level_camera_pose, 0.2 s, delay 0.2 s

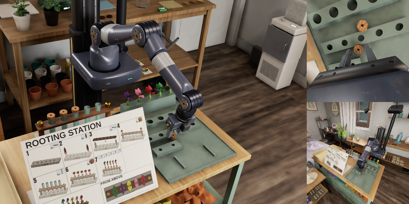R 168 975 1171, -17 94 28, 84 0 54, 42. Base. Camera 1019, 5 58 82, 100 -8 0
R542744543483594528584500554042 B500500500

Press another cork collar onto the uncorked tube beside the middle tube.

R542746543483594528584500554043
